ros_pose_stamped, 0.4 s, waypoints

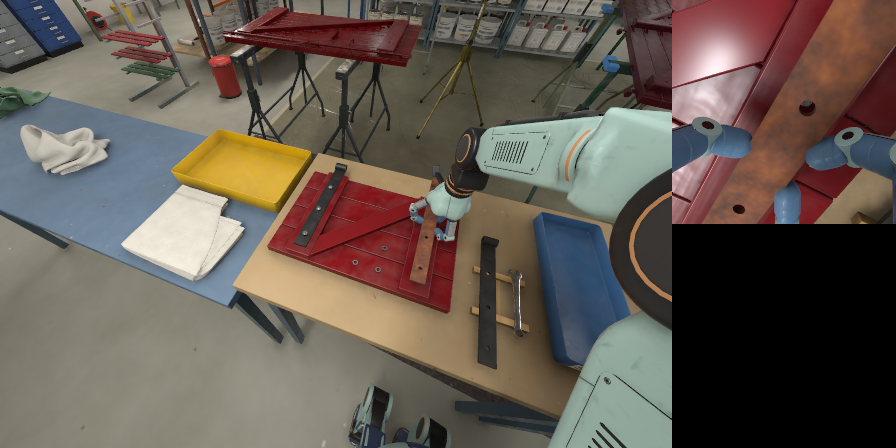R 486 188 59, 3 6 -100, 12 -99 -5, 36, tips 0 -32 134, 19 13 131, -18 13 131. Base. Camera 40 244 582, 52 27 -81, 46 -89 0
pose: {position: {x: 0.4856, y: 0.1882, z: 0.0592}, orientation: {x: -0.998, y: -0.058, z: -0.017, w: 0.027}}
gripper: {position: 0.0355}
thumb: {thumb_x: 0.0000, thumb_y: -0.0317, thumb_z: 0.1343}
index: {index_x: 0.0186, index_y: 0.0134, index_z: 0.1310}
middle: {middle_x: -0.0183, middle_y: 0.0134, middle_z: 0.1309}
base: {forward: 0.0000, left: 0.0000, turn_left: 0.000}

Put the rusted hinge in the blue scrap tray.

pose: {position: {x: 0.4850, y: 0.1881, z: 0.0771}, orientation: {x: -0.998, y: -0.057, z: -0.001, w: 0.028}}
gripper: {position: 0.0188}
thumb: {thumb_x: 0.0000, thumb_y: -0.0177, thumb_z: 0.1273}
index: {index_x: 0.0117, index_y: 0.0064, index_z: 0.1250}
middle: {middle_x: -0.0111, middle_y: 0.0066, middle_z: 0.1248}
base: {forward: -0.0001, left: 0.0000, turn_left: 0.000}
